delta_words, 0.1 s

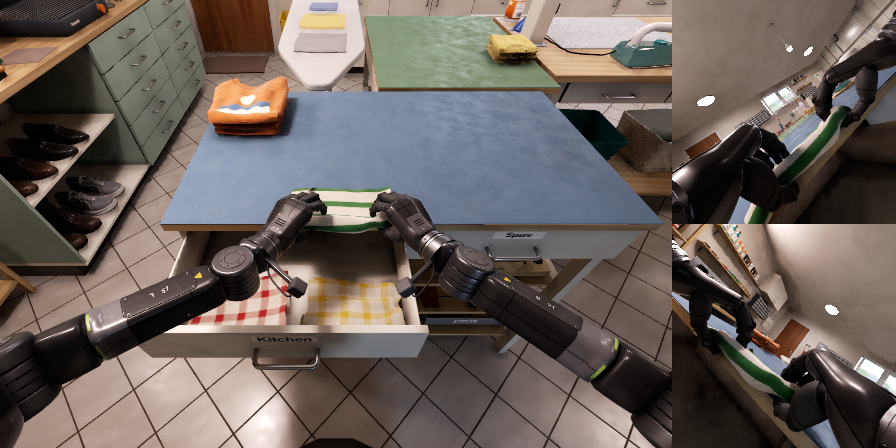R 94 511 469, -37 70 61, -36 -72 60, 18, tips 16 35 121, 21 66 124, 4 71 124, -12 70 122, -27 72 109. L -43 511 470, 37 70 62, -36 72 -59, 34, tips 16 -22 124, 21 -70 125, 4 -72 125, -13 -69 122, -28 -74 109. Base. Head 0 46. Camera 1386, 0 74 67, 100 0 0

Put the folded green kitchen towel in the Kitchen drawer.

R right 2 up 1 near 2 close 9t500504499i500496499m500495499r500496500l500496500 L left 2 up 1 near 1 close 7t499496500i500504500m500505500r500505500l500505500 B500500500
